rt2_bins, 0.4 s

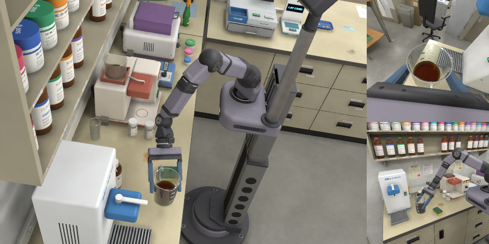R 343 480 952, -19 74 -64, 97 25 0, 100. Camera 349 1356 2204, -2 -71 -70, -99 -10 13

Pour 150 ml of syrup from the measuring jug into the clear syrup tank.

0 151 96 176 127 128 109 76
